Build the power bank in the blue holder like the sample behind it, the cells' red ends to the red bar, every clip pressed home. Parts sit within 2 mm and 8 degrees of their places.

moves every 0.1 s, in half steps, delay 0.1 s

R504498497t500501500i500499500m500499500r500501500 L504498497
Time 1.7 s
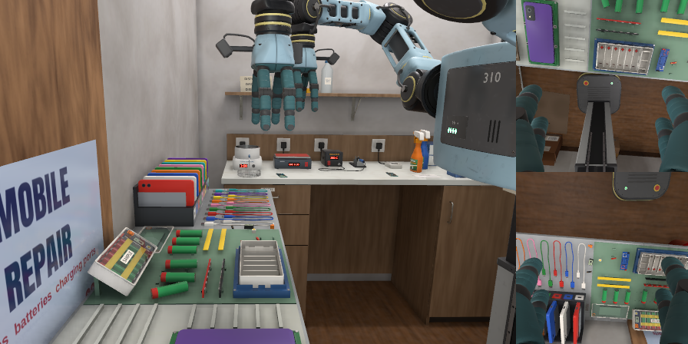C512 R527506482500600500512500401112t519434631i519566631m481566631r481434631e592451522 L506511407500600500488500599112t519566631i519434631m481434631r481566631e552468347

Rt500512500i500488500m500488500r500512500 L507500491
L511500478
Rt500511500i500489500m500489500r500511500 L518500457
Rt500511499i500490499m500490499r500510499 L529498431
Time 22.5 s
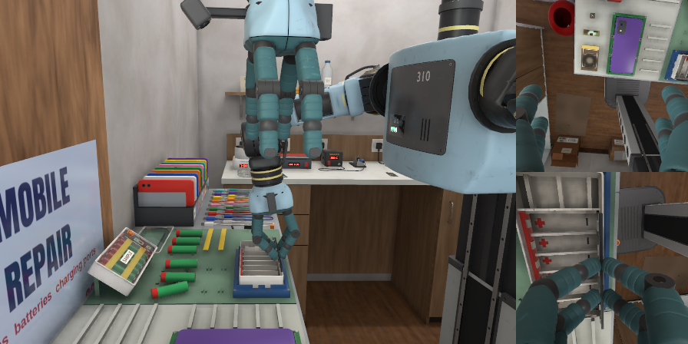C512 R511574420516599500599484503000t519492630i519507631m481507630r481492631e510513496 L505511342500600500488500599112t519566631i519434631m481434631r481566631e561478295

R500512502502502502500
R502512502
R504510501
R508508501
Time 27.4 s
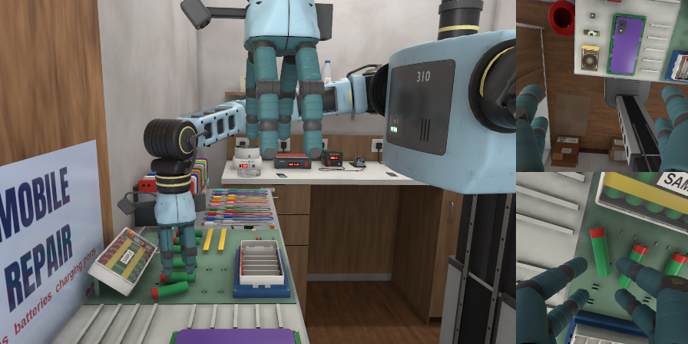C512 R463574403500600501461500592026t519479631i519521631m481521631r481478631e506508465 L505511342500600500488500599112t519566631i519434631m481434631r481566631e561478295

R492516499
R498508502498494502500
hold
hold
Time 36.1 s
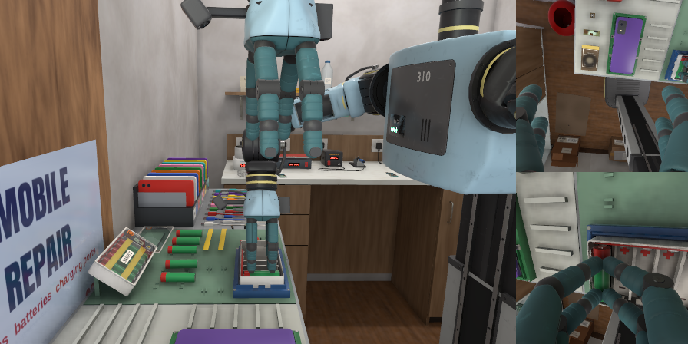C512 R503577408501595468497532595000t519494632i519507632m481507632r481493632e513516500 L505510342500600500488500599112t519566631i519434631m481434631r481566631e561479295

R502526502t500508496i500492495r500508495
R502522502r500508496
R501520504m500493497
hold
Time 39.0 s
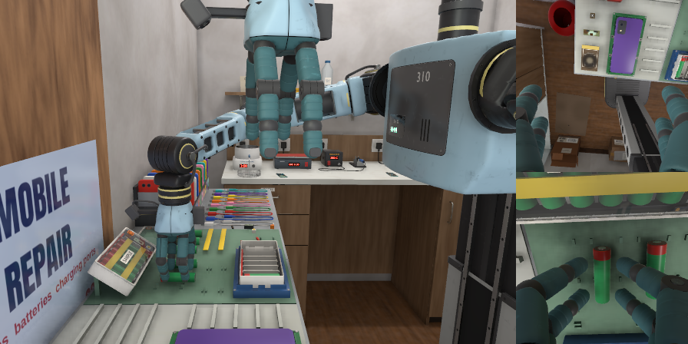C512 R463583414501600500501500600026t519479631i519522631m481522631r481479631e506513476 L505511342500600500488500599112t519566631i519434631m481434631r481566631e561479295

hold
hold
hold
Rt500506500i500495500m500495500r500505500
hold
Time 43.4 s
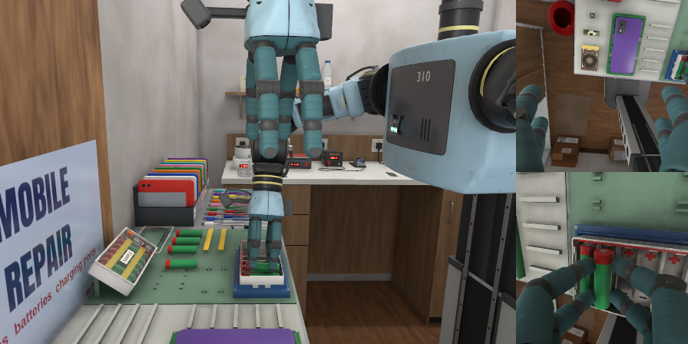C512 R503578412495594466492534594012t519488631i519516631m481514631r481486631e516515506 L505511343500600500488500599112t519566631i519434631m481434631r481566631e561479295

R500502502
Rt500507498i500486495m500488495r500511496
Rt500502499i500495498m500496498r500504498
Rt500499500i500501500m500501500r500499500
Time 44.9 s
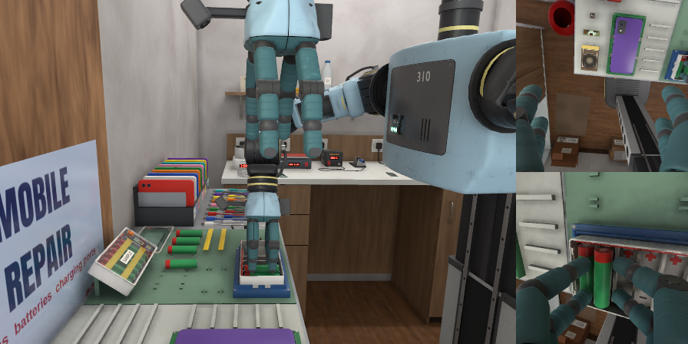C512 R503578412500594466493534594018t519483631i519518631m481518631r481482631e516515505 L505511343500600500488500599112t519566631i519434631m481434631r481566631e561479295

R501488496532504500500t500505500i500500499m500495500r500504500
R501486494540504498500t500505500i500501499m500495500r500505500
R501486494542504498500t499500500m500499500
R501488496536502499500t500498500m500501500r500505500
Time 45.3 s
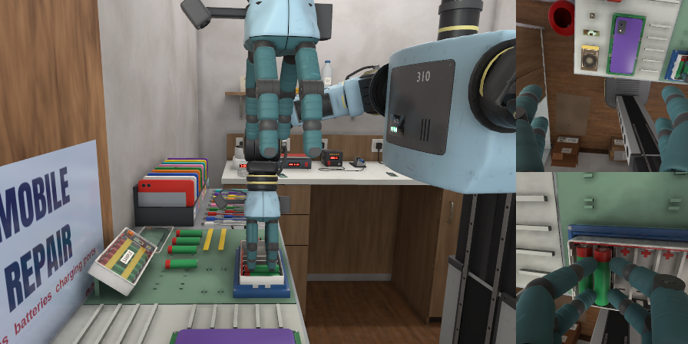C512 R503577412500598482495518598010t519489631i519515631m481512631r481487631e511513497 L505511343500600500488500599112t519566631i519434631m481434631r481566631e560479295

R502492498526502500500r500505500
R502500500r500505500
R502510502508502501500r500505500
R502516502t500504499i500496499m500495499r500503499
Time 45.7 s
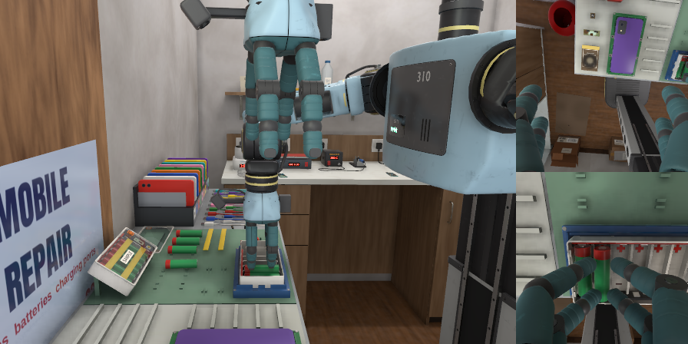C512 R503576411501600499496501600013t519487631i519516631m481513631r481492631e508511488 L505511342500600500488500599112t519566631i519434631m481434631r481566631e561479295

R502520502t500507497i500491497m500490496r500506496
R503522504
R501524504m500493497
Rt500502500i500497499
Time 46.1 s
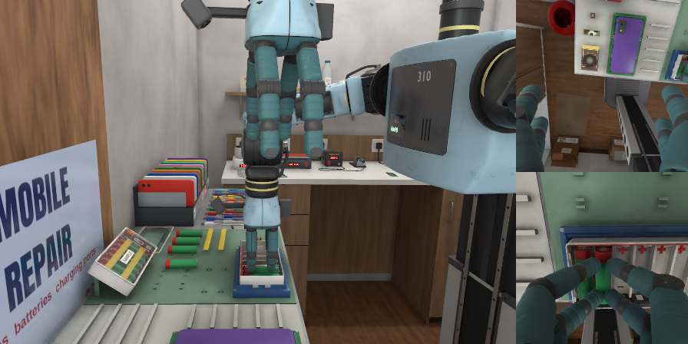C512 R503578411501600501497499600003t519492629i519511629m481510630r481494630e508512487 L505511342500600500488500599112t519566631i519434631m481434631r481566631e561478295

R501514504i500497499r500506498
hold
hold
R503498504t500501499
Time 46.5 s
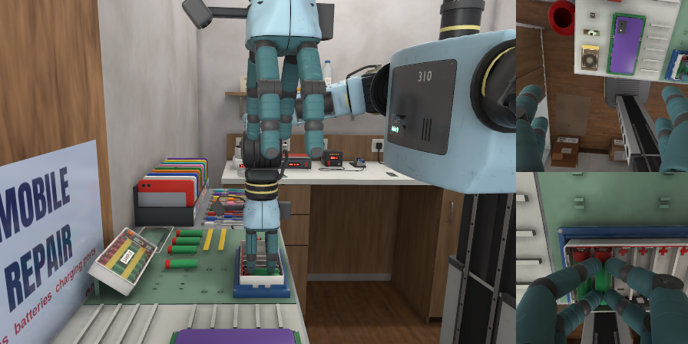C512 R503579411501600501497499600002t519492630i519511629m481509630r481494629e508512486 L505511342500600500488500599112t519566631i519434631m481434631r481566631e560478295

R497486506t500498500i500501500m500499499r500501499
R472474516498498502500t500491501i500506501m500506501r500492501
R441466528498496502500t500487502i500511503m500513502r500485502
R409472541t500489501i500510502
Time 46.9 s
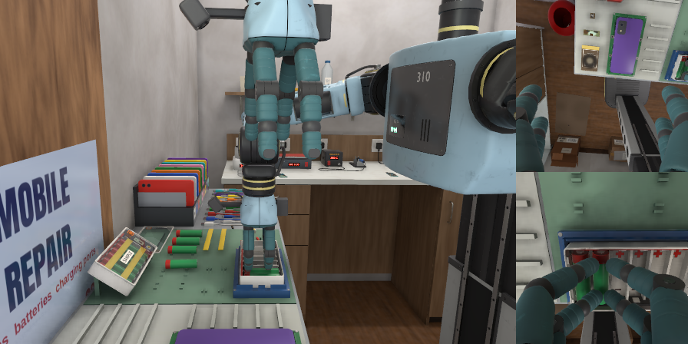C512 R500576412501600500497500600009t519487630i519513629m481511630r481491630e508512487 L505511342500600500488500599112t519566631i519434631m481434631r481566631e560479295

R386484548500494500500
R372494554500494500500
R368498555t500499500r500498500
R372500554498496502500
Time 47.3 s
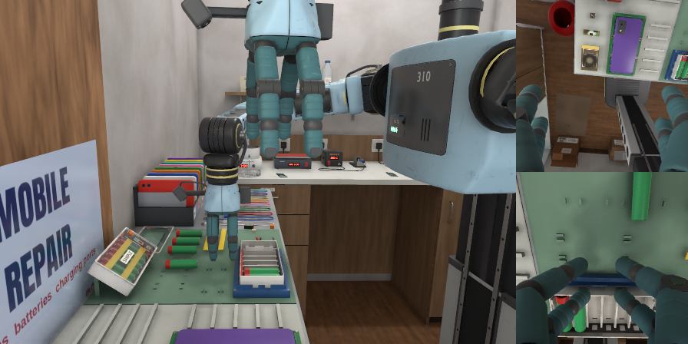C512 R482574420501600500493500600026t519479631i519521631m481521631r481480631e508509491 L505511342500600500488500599112t519566631i519434631m481434631r481566631e561479295

R384502551498496502500
R414512538
R449520523
R477518511501498504500
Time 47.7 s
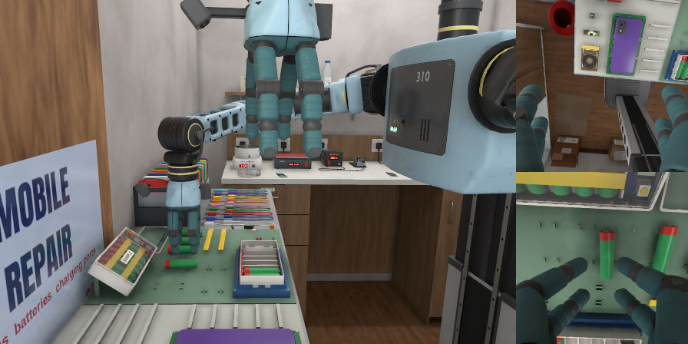C512 R463575428501600500492501600026t519479631i519521631m481521631r481479631e508508490 L505511343500600500488500599112t519566631i519434631m481434631r481566631e561479295

hold
hold
hold
R502500502500500500500
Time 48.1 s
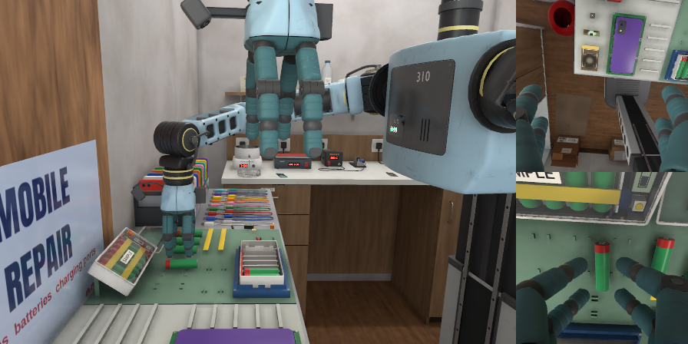C512 R461577428500600500491500600026t519479631i519521631m481521631r481479631e508509489 L505511342500600500488500599112t519566631i519434631m481434631r481566631e561479295

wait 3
R502506502
R502516502
R502528502
R502536502
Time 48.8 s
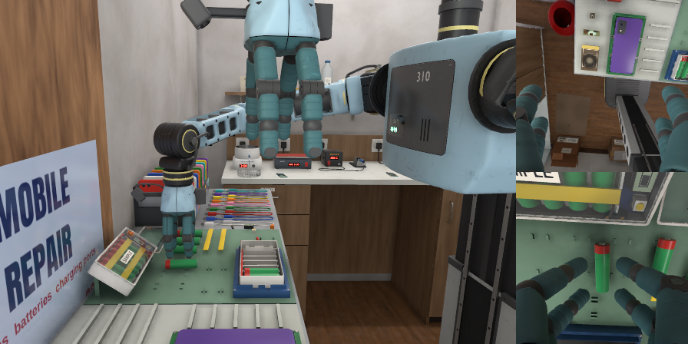C512 R461578428500600500491500600026t519479631i519521631m481521631r481479631e508510489 L505511342500600500488500599112t519566631i519434631m481434631r481566631e561479295

R502534502
R502528502
hold
hold
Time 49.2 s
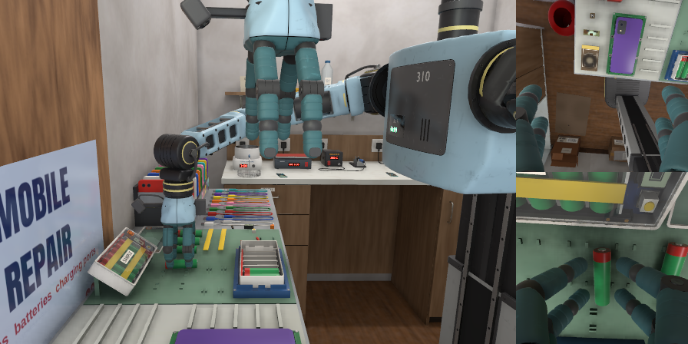C512 R461583429500600500491500600026t519479631i519521631m481521631r481479631e508512488 L505511342500600500488500599112t519566631i519434631m481434631r481566631e561479295

hold
Rt500505500i500495500m500495500r500506500
hold
Rt500505500i500495500m500495500r500506500
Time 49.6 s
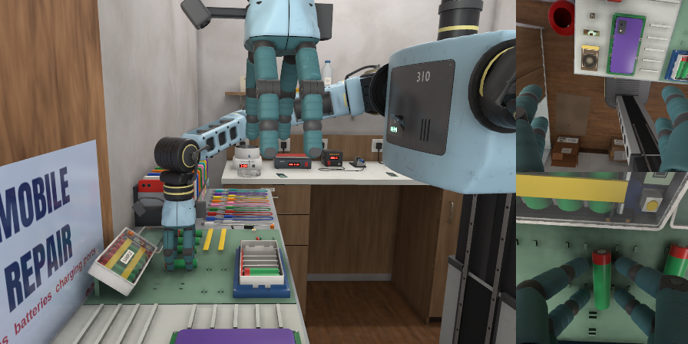C512 R461584429500600500491500600022t519481631i519519631m481519631r481481631e508512488 L505511342500600500488500599112t519566631i519434631m481434631r481566631e561479295

Rt500505500i500495500m500495500r500506500
Rt500505500i500495500m500495500r500506500
Rt500501500i500499500m500499500r500502500
Rt500503498i500493497m500493497r500508497
R502500502t500507497i500486494m500486494r500514494
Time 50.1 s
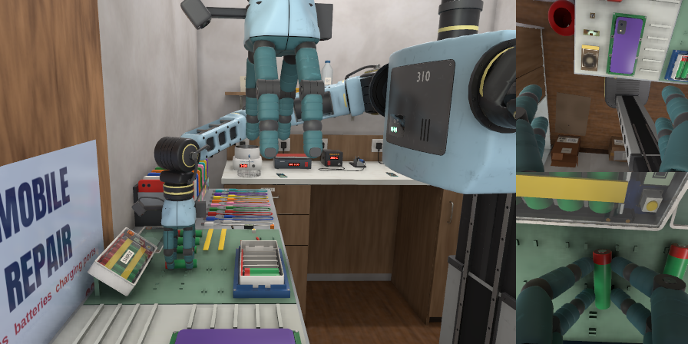C512 R461584429500600500491500600014t519485631i519516632m481516632r481485632e508512488 L505511342500600500488500599112t519566631i519434631m481434631r481566631e561479295

Rt500510495i500483492m500482492r500517491
Rt500510496i500484493r500517492
hold
hold
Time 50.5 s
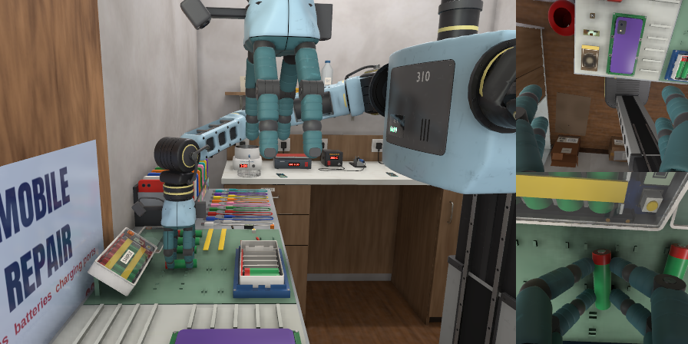C512 R461584429500600500491500600012t519486630i519514631m481515631r481487631e508512488 L505511342500600500488500599112t519566631i519434631m481434631r481566631e561479295

R502488502
R504474501
R512452498498500500500
R528436496494500501500
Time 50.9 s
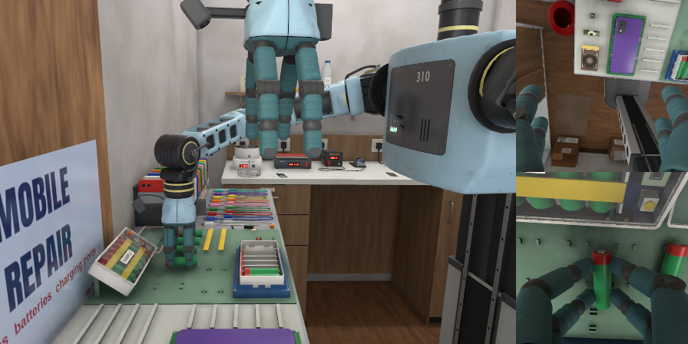C512 R462581428500600500491500600012t519486630i519514631m481515631r481487631e508511489 L505511342500600500488500599112t519566631i519434631m481434631r481566631e561479295

R559438488486502502500
R589450484478504503500
R610470479474504504500
R622486475470504504500
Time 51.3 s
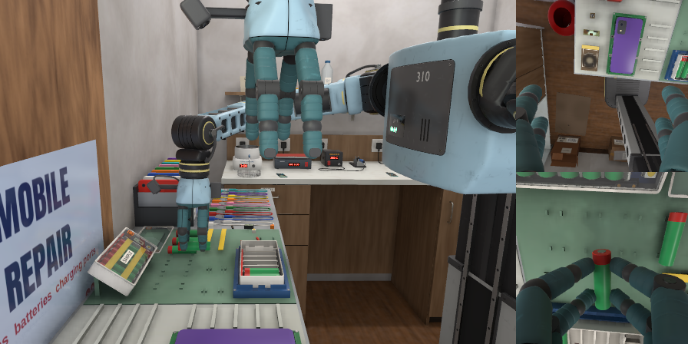C512 R471573426498600492492508599012t519486630i519514631m481515631r481487631e509509495 L505511342500600500488500599112t519566631i519434631m481434631r481566631e561479295

R625496472470504502500e531510560
R625500472470504502500
R617502474472502502500
R604506477474502502500
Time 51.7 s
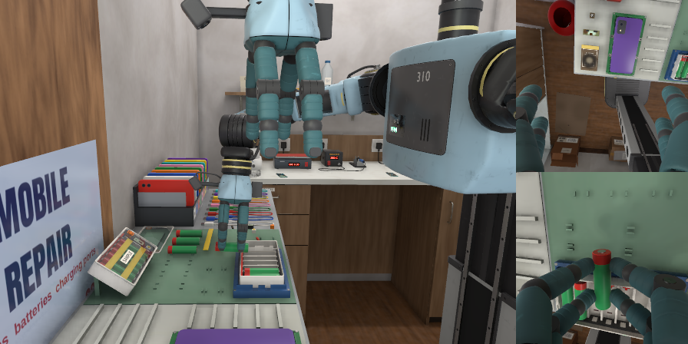C512 R493572420494596474494526596012t519486630i519514631m481515631r481487631e516511508 L505511342500600500488500599112t519566631i519434631m481434631r481566631e561479295

R574512484482502501500
R545518492488502500500
R520516497
R508510499
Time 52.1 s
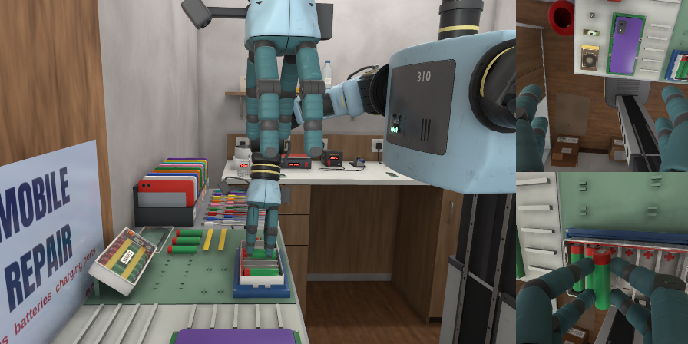C512 R502574418493594466494534594012t519486630i519514631m481515631r481487631e519513512 L505511343500600500488500599112t519566631i519434631m481434631r481566631e560479295

hold
hold
hold
R502504502
R502510502
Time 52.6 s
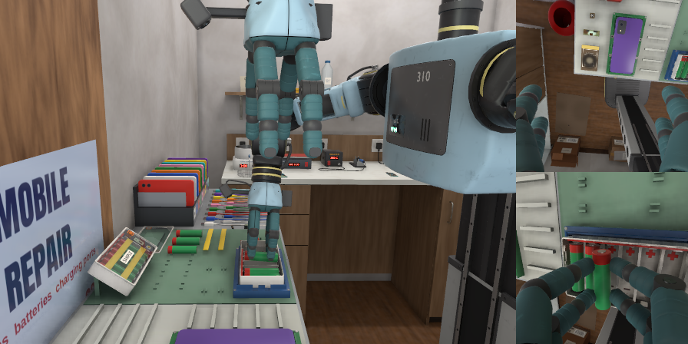C512 R503575418493594466495534594012t519486630i519514631m481515631r481487631e519514512 L505511343500600500488500599112t519566631i519434631m481434631r481566631e560479295

R502514502
R502514502500502500500
R504510501
hold
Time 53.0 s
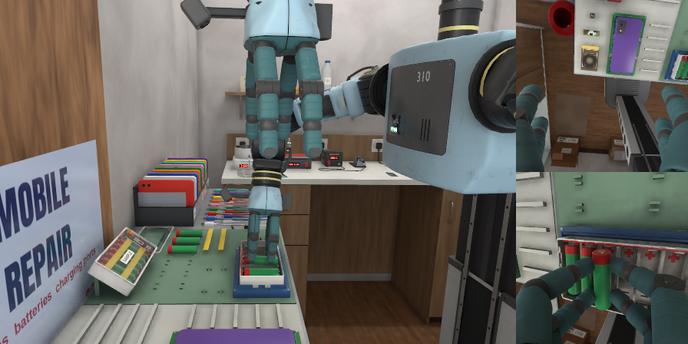C512 R503577418493594466495534594012t519486630i519514631m481515631r481487631e519515511 L505511343500600500488500599112t519566631i519434631m481434631r481566631e560479295

R504502501500500498500
R502500502501500494500
R500502502501500490500
R498502502500500488500
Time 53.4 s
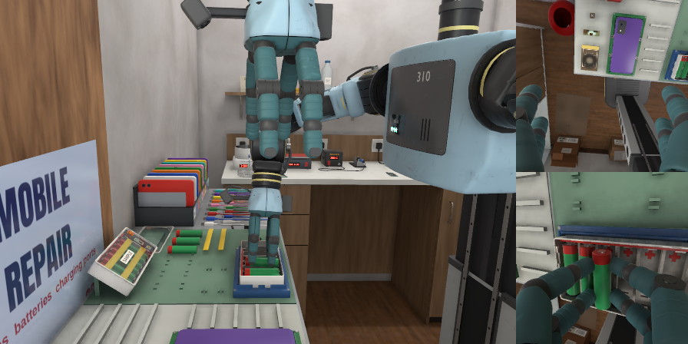C512 R503578418495594466496534594012t519486630i519514631m481515631r481487631e519515511 L505511343500600500488500599112t519566631i519434631m481434631r481566631e561479295

hold
Rt500506498i500489496m500487495r500513495
Rt500502500i500496499m500496499r500504499
R502498500t500499500i500501500m500501500r500499500
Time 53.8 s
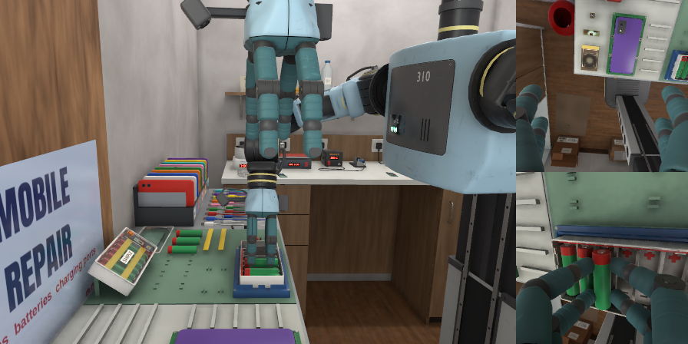C512 R503578418499594466498534594012t519486630i519514631m481515631r481486631e519515511 L505511343500600500488500599112t519566631i519434631m481434631r481566631e561479295

Rt500497500i500503500m500503500r500497500
hold
hold
Rr500497500
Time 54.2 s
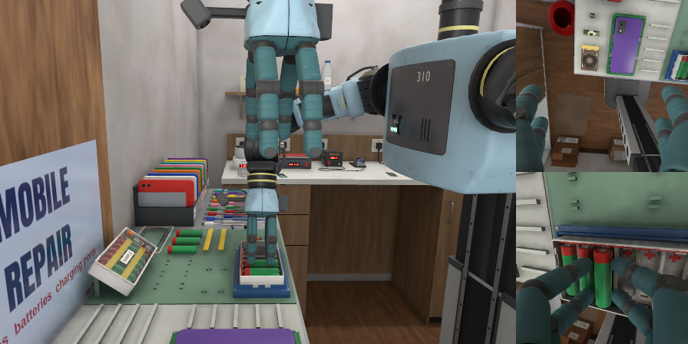C512 R502578418499594466498534594018t519483631i519517631m481518631r481483631e519515511 L505511342500600500488500599112t519566631i519434631m481434631r481566631e561479295

Ri500501500m500501500
Rt500499500
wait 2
R502498502506500499500t500504501i500495500m500495500r500506500
R502496500512500500500
R502492498524500499500t500504500m500495500r500506499
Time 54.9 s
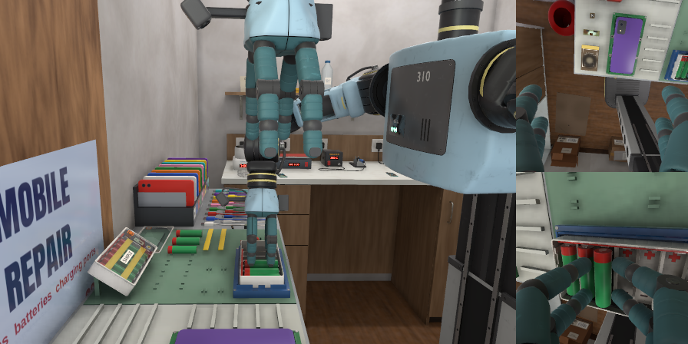C512 R503578418500595468498532595014t519485631i519515631m481516631r481485632e518515510 L505511343500600500488500599112t519566631i519434631m481434631r481566631e560479295

R501490494534498499500t500506500i500495500m500495500r500506500
R501488494540498498500t500506500i500501500m500500499r500506500
R501488494542498500500t500505500i500501500m500501500r500506500
R501488496536500501500t500502498i500495498m500495498r500505497
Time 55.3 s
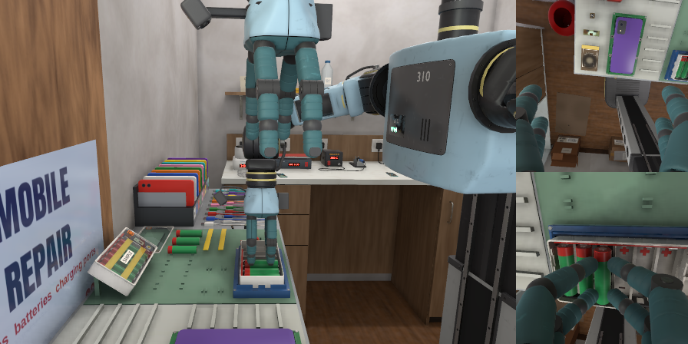C512 R503577417501599485497515599008t519490632i519514631m481513631r481489632e513513502 L505511342500600500488500599112t519566631i519434631m481434631r481566631e560478295

R502492498526500500500t500503498i500490497m500490497r500507496
R502500500516500500500t500505497i500488496m500487496r500508496
R502510502t500505498i500490497m500489497r500508497
R502516502t500502502i500499502m500499502r500501502
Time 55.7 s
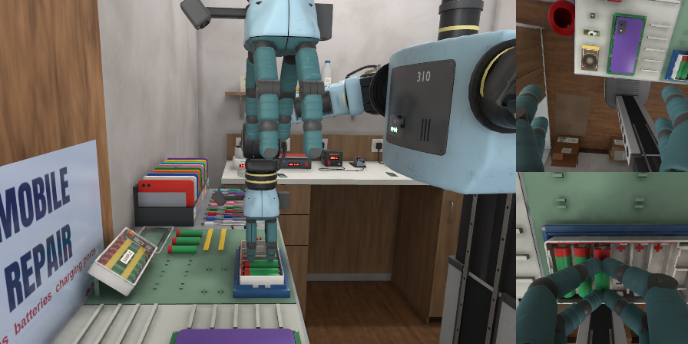C512 R502576417501600500497500600000t519493629i519506629m481507629r481494629e509511493 L505511342500600500488500599112t519566631i519434631m481434631r481566631e560479295

R502520502t500501502i500502502m500499502r500496502
R502524502t500503501i500504502m500497501
R503526504t500502498i500497498m500496498r500504498
Rt500503497i500493496m500493496r500508496
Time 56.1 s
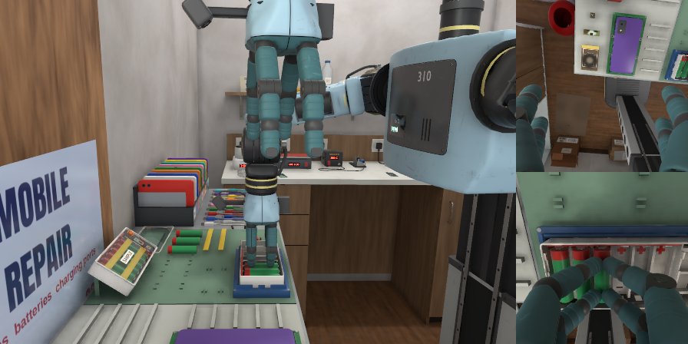C512 R503578417501600501497499600000t519494631i519509631m481507632r481491631e509512492 L505510342500600500488500599112t519566631i519434631m481434631r481566631e561478295

Ri500492497
hold
R502516502
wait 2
R502504502t500502499i500495498m500495498r500506498
R497490505t500496501i500503500m500503500r500498500
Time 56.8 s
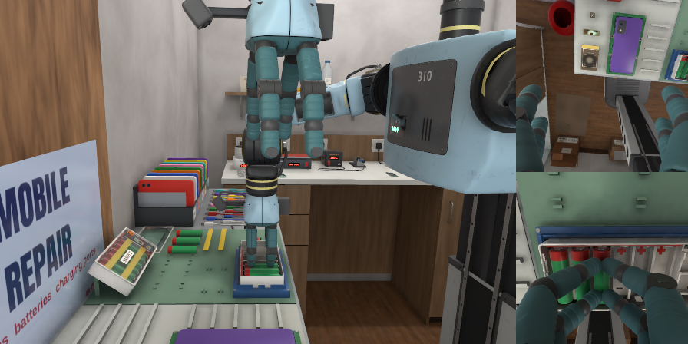C512 R503578417500600501497499600000t519493630i519507630m481507630r481493630e509512492 L505511343500600500488500599112t519566631i519434631m481434631r481566631e560479295

R478478517t500488501i500511501m500511501r500489501
R452468535t500486501i500514501m500515501r500486501
R425472555i500512501m500512501
R405484570
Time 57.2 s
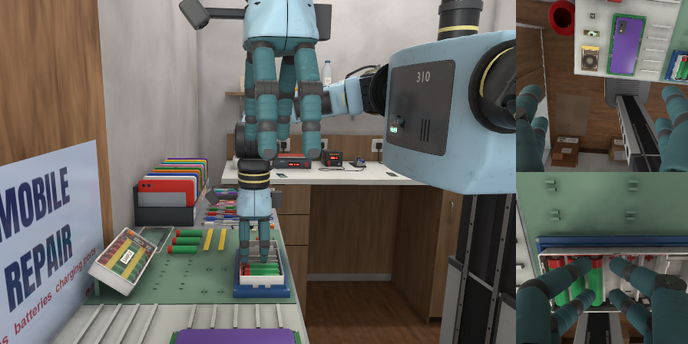C512 R498575420501600501497499600019t519481631i519517631m481517631r481483631e509511494 L505511342500600500488500599112t519566631i519434631m481434631r481566631e560479295

R391494576
R386498579498500502500
R386498579
R386498579
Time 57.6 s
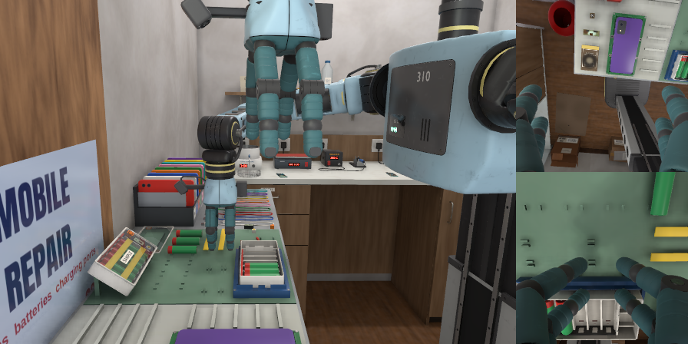C512 R478574434501600500497500600027t519479631i519522631m481521631r481479631e512508501 L505511343500600500488500599112t519566631i519434631m481434631r481566631e561479295

R393500573
R404504566
R430512548
R458520530
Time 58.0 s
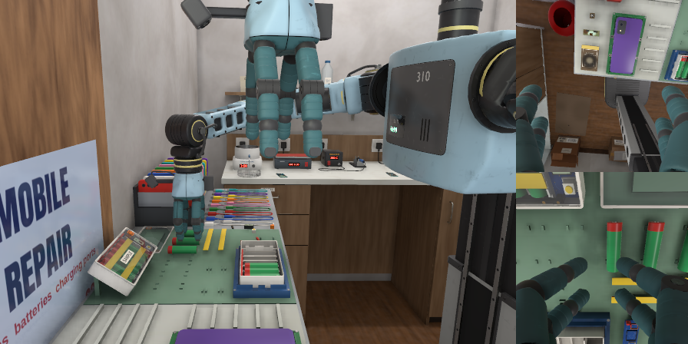C512 R461574445501600500497500600027t519479631i519522631m481521631r481479631e512508501 L505510343500600500488500599112t519566631i519434631m481434631r481566631e561479295

R484518514
hold
hold
hold
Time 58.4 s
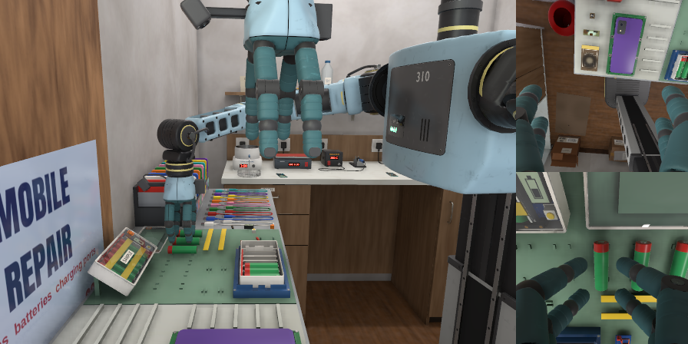C512 R459577447501600500497500600027t519479631i519522631m481521631r481479631e512509501 L505511343500600500488500599112t519566631i519434631m481434631r481566631e561479295

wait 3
R502500500
hold
hold
R500506500
R500514500
R502528500
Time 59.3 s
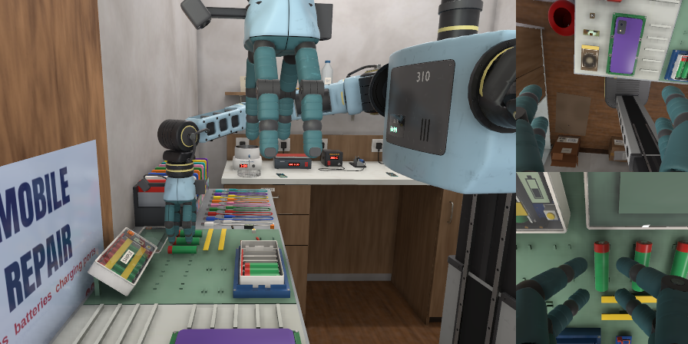C512 R459577447500600500497500600027t519479631i519522631m481521631r481479631e512509501 L505511343500600500488500599112t519566631i519434631m481434631r481566631e561479295

R502536500
R502536500
R502528500e499506492
hold
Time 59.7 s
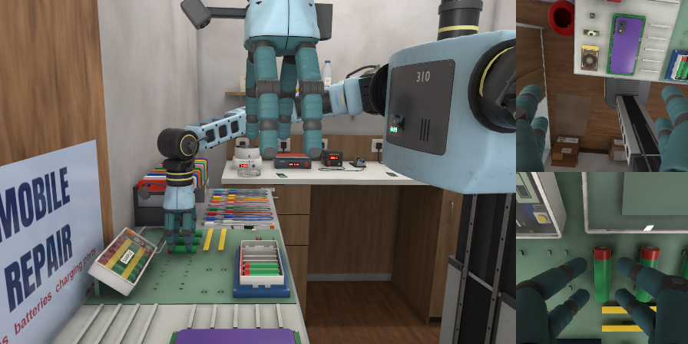C512 R458583446500600500497500600027t519479631i519522631m481521631r481479631e511511499 L505511343500600500488500599112t519566631i519434631m481434631r481566631e561479295

hold
hold
hold
Rt500505500i500495500m500495500r500505500
hold
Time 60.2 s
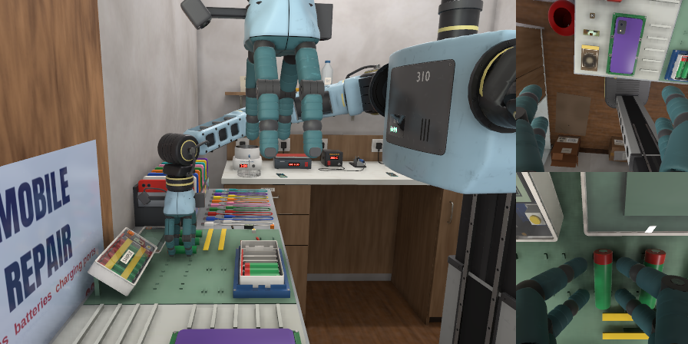C512 R458584446500600500497500600027t519479631i519522631m481521631r481479631e511511499 L505511343500600500488500599112t519566631i519434631m481434631r481566631e561479295

Ri500495500m500495500r500505500
Rt500505500i500495500m500495500r500505500
Rt500505500i500495500m500495500r500505500
Rt500505500i500495500m500495500r500505500
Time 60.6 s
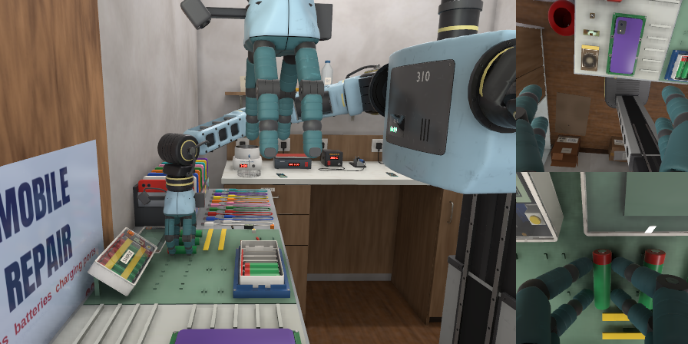C512 R458584446500600500497500600016t519484631i519516631m481516631r481484631e511511499 L505511343500600500488500599112t519566631i519434631m481434631r481566631e561479295

Rt500502499i500495498m500495498r500505498
Rt500506497i500489495m500489495r500510495
Rt500509495i500483492m500483492r500516492
Rt500510496
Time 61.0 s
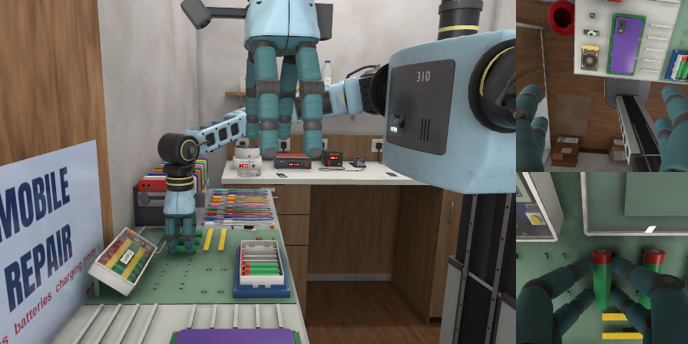C512 R458584446500600500497500600013t519486631i519515631m481515631r481485631e511511499 L505511342500600500488500599112t519566631i519434631m481434631r481566631e561479295

hold
Ri500485494
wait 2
R502486502
R504472499
R517446494496500501500
R536430483492500501500
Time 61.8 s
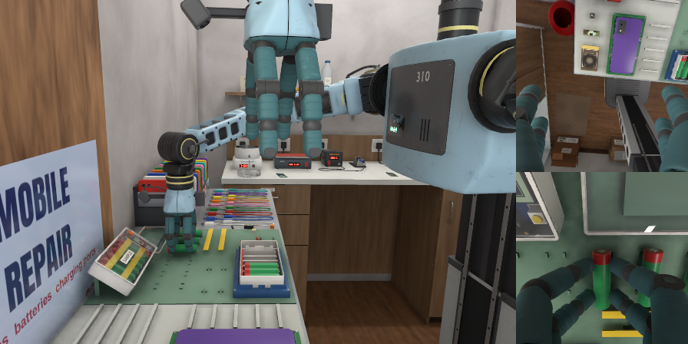C512 R458583446500600500497500600012t519486630i519514631m481514631r481486631e511510500 L505511343500600500488500599112t519566631i519434631m481434631r481566631e561479295

R568436468484500504500
R597456456478500505500
R616478446474500504500
R625490440472498504500
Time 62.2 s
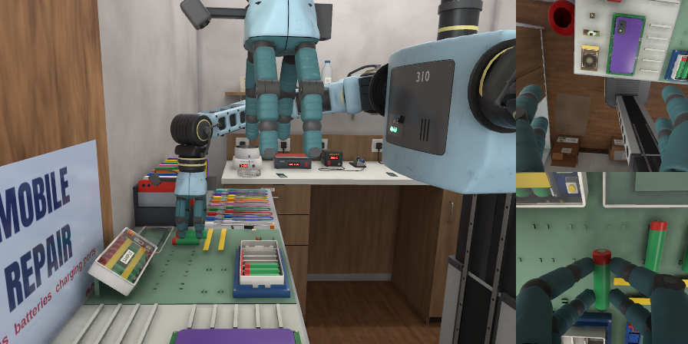C512 R467573442498600493497507600012t519486630i519514631m481514631r481486631e514507506 L505511342500600500488500599112t519566631i519434631m481434631r481566631e561479295

R627496438472498502500
R627498438472498504500
R621500443472498502500
R610504448474498504500
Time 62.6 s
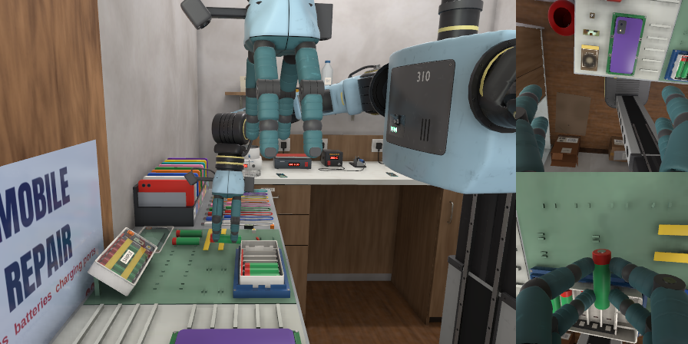C512 R489572430494597477495523597012t519486630i519514631m481514631r481486631e520510515 L505511343500600500488500599112t519566631i519434631m481434631r481566631e561479295

R582512462480500501500
R551520477488500500500e506512503
R525518490
hold
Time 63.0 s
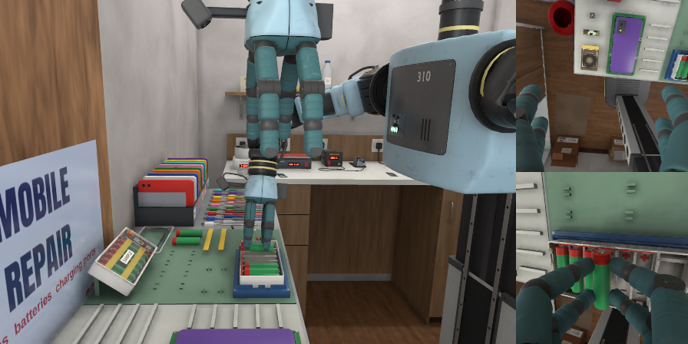C512 R502574424493594467495533594012t519486630i519514631m481514631r481486631e522512516 L505510343500600500488500599112t519566631i519434631m481434631r481566631e560478295

hold
hold
hold
R502504500
R502510500
